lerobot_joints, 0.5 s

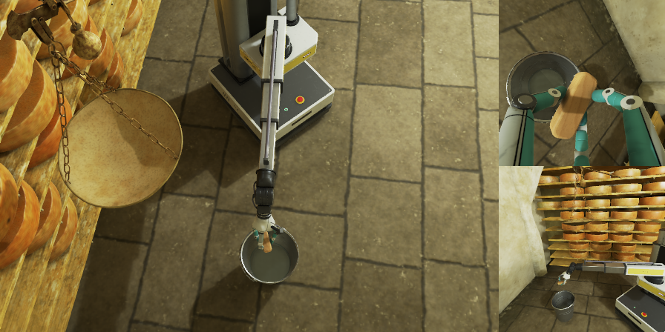R joints 41 171 200 0 -56 69, 764 -623 488, 42 -36 -83, -39 -90 20, 37, tips 0 -34 147, 21 14 145, -19 11 145. Torso joints 212. Camera 1155 -863 2384, -35 20 -92, 60 80 -5
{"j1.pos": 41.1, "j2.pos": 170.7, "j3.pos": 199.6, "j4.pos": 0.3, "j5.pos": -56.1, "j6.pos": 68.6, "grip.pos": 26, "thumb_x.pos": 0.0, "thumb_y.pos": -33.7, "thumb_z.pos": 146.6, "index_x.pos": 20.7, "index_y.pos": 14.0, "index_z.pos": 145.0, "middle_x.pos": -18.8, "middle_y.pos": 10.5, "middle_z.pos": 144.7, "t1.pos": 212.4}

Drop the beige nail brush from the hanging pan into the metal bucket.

{"j1.pos": 41.1, "j2.pos": 168.9, "j3.pos": 197.8, "j4.pos": 0.4, "j5.pos": -55.0, "j6.pos": 68.6, "grip.pos": 16, "thumb_x.pos": 0.0, "thumb_y.pos": -13.9, "thumb_z.pos": 139.8, "index_x.pos": 13.9, "index_y.pos": -4.5, "index_z.pos": 138.7, "middle_x.pos": -18.9, "middle_y.pos": 2.2, "middle_z.pos": 142.5, "t1.pos": 154.5}
